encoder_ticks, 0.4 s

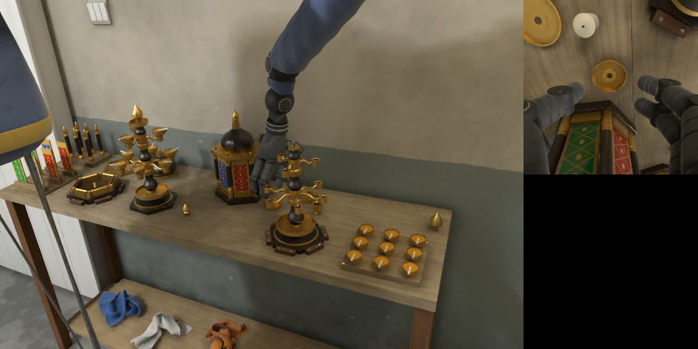R joints 82 23 -119 87 -51 -1 -32, 745 -63 66, -4 13 -99, -99 -11 3, 62, tips 0 -43 177, 15 41 178, -15 42 178. Torso joints 910. Camera -69 -799 643, 65 62 -44, 67 -74 -6
2975,2311,689,3042,1467,2033,1685,62,0,-43,177,15,41,178,-15,42,178,910

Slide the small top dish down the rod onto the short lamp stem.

2954,2298,684,3014,1478,2027,1672,62,0,-43,177,15,41,178,-15,42,178,910
